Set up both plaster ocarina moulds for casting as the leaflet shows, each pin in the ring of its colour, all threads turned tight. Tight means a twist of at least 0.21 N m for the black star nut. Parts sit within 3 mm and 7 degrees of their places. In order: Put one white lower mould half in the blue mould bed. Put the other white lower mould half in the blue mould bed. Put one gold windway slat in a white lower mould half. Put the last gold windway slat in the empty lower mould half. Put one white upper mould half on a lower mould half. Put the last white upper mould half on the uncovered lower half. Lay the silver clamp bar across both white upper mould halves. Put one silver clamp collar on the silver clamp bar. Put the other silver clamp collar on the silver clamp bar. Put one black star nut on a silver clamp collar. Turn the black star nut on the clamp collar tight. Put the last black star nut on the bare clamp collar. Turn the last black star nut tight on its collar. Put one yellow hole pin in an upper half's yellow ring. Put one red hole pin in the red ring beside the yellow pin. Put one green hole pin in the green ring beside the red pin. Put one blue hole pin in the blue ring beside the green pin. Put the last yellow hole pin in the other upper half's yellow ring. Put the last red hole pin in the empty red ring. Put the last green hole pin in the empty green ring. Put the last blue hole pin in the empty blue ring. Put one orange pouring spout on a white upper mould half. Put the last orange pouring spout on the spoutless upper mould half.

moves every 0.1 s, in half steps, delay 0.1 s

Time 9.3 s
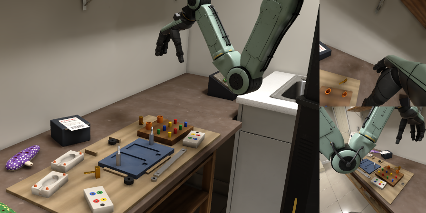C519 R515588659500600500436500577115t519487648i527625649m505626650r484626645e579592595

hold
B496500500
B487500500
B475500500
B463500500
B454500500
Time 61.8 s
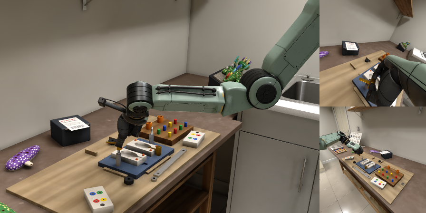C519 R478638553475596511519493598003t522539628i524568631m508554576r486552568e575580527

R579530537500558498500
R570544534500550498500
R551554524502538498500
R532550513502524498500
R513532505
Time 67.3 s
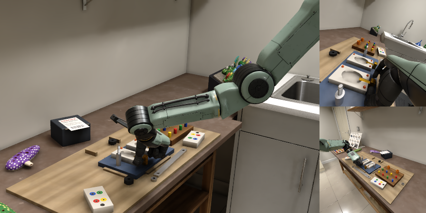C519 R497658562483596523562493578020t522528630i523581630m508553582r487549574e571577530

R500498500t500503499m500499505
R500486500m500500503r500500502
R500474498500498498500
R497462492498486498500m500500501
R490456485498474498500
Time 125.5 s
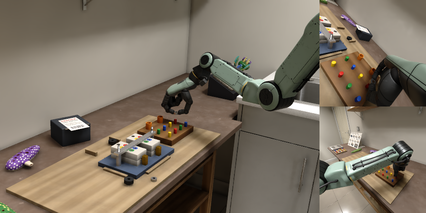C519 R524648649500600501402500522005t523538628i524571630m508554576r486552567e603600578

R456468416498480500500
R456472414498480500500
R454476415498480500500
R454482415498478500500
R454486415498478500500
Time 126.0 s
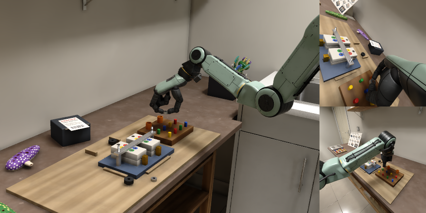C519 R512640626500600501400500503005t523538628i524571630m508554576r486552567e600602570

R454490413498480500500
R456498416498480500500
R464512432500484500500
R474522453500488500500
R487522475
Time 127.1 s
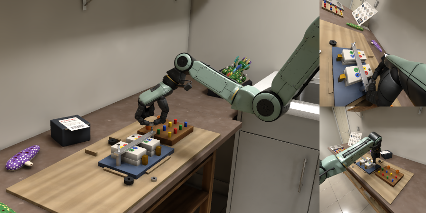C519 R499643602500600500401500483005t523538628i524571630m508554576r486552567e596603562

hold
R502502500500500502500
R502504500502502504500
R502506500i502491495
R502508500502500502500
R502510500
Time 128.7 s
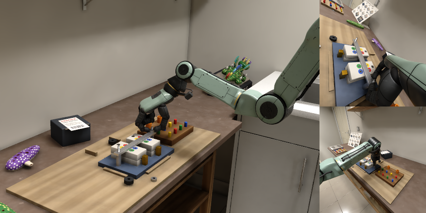C519 R500649602498600502401498484005t523538628i525571630m508554576r486552567e598605561

hold
Rt500506498i501494497
Rt500502499i500498499
Rt500499500i500501500
R500502500
Rt500499500i500501500
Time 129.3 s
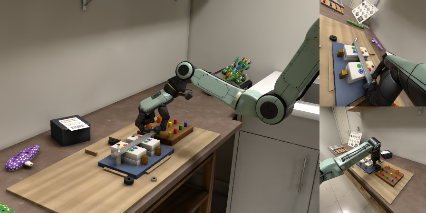C519 R500650602498600502401498484007t523537628i524571630m508554576r486552567e598605561

Rt500499500i500501500
Rt500496500i500503500
Rt500492501i499509500m500499504r500498504
Rt500489501i498514500m500498508r500497507
Rt499488502i497515500m500498509r500497509
Rt500491500i499507500m500499508r500498507
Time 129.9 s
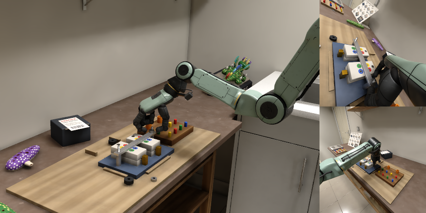C519 R500650602498600502401498484021t523527629i523583630m508553582r486549572e598605561

Rt500500499i500500501m499500506r500499505
Rt500505499r500500503
hold
Ri500499500r500500501
Rr500500501
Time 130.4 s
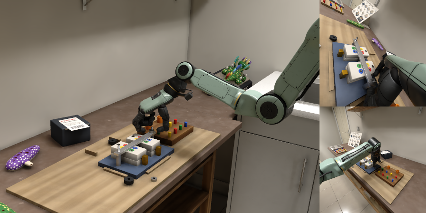C519 R500650602498600502401498484023t522527629i523586631m507552589r486548579e598605561

R500496500
R500474500
R500452496
R501456478500496500500
R503474455498492498500
R502494429498488498500
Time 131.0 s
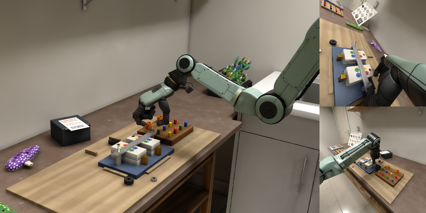C519 R500642600498600502402498483022t522527629i523585631m507552589r486548580e598605560

R504508409500484498500
R505518401500482498500
R505524403498482500500
R505528405496484500500
R505532405498484498500
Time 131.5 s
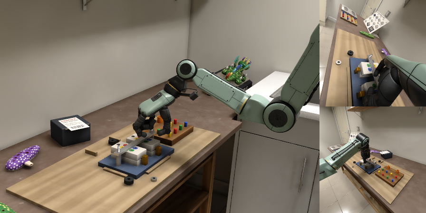C519 R501644576499600502405499469022t522527629i523585631m507552589r486548580e603608551

R503534405498484498500
R504538407498484500500
R506544411498484500500
R505544419498486500500
R504542443498490500500
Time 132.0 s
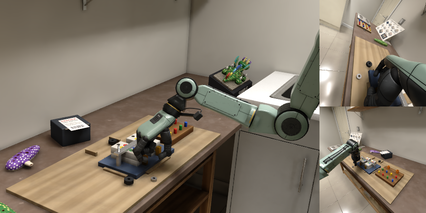C519 R502655550500600501411500454022t522527629i523585631m507552589r486548580e608610543

R502536468498494500500
R500520486
hold
hold
hold
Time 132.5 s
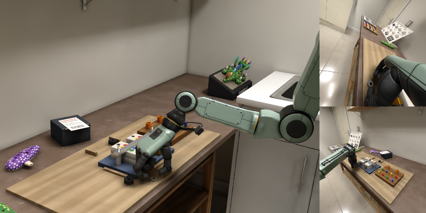C519 R503662541500600500413500450022t522527629i523585631m507552589r486548580e610611541

hold
R500510502t500503500i500496500
R500520502t500504500i500495500
R500522500t500504500i501495500
R500516500t500503500i501495500
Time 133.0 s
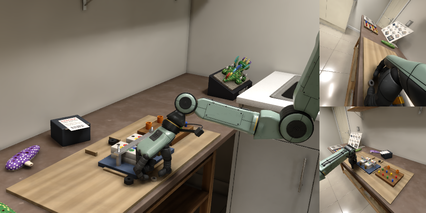C519 R503664542500600500413500450019t522530629i523582631m507552589r486548580e610611541

R500510500t500502500i501495500
Rt500502500i500495500
Rt500502500i500495501
Rt500503500i500496501
Rt500504500i501496501
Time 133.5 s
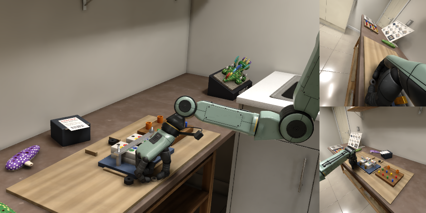C519 R502666541500600500413499450011t522533629i524575630m507552589r486548580e610611541

Rt500504500i501495501
Rt500504500
Rt500500499i500499499
Rt500503498i500497498m500500498r500500498
Rt501507496i501494496m501500496r500500496
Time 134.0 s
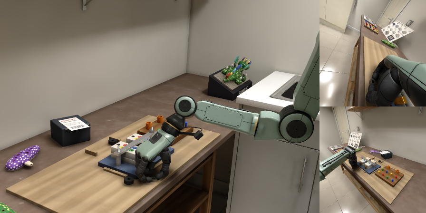C519 R502666541499600500413499450006t522537629i525572631m507552589r486548580e610611541

Ri501493497
Rt501508497i501492497m500500496r500500496
Rm500500496r500500497
Rm500500496r500500497
Rm500500496r500501497
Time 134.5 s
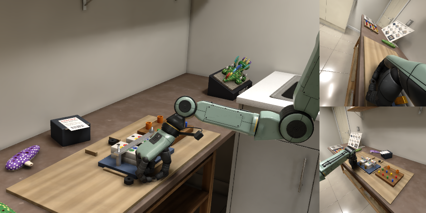C519 R503666541500600500413499450004t523538628i524571630m508552583r486548574e610611541

Rm500500496r500501497
hold
Rm500501497r500501497
hold
R502502500
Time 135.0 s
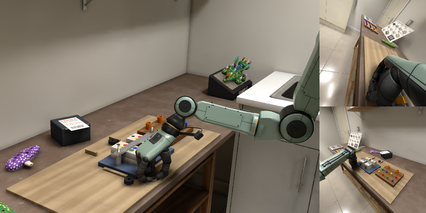C519 R503666541500600500413499450004t523538628i524571630m508553578r486550570e610611541

R502498500m500501499r500502498
R500488502500502498500
R485462510500514500500
R468438518500526500500
R453430526500540500500
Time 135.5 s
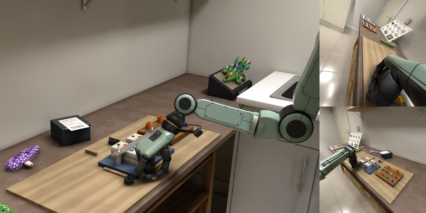C519 R501663542500600500411500454005t523538628i524571630m508554576r486552567e610611541

R440432535500552500500
R434440538500558500500
R432448538502558500500
R432456538502558500500
R436464536502556500500
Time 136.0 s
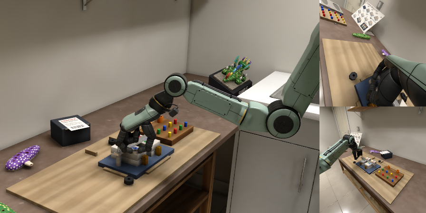C519 R485645552500600499400500501005t523538628i524571630m508554576r486552567e598607542

R451484528502544502500
R466500518502530502500
R483508510502516500500
R496510502
hold
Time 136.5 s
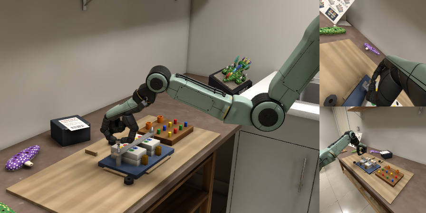C519 R473642558500600499407501536005t523538628i524571630m508554576r486552567e586603542

hold
hold
hold
hold
R500502500502500502500
hold
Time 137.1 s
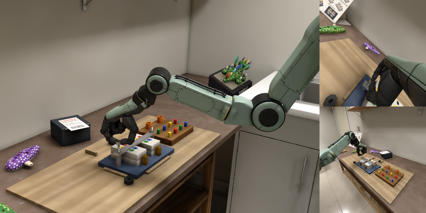C519 R473642558500600500407500536005t523538628i524571630m508554576r486552567e587603541

R500504500504500504500
R500506500
R502510500t500507498i502491496
R502510502
R500510502
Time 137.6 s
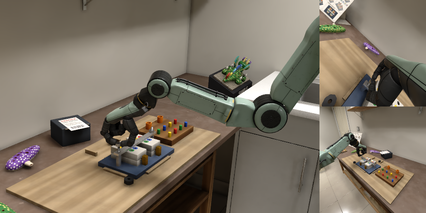C519 R474644558498600503407497536005t523538628i524571630m508554576r486552567e588604541

R500510500
R500510500
R500512500
R500512500
R502510500
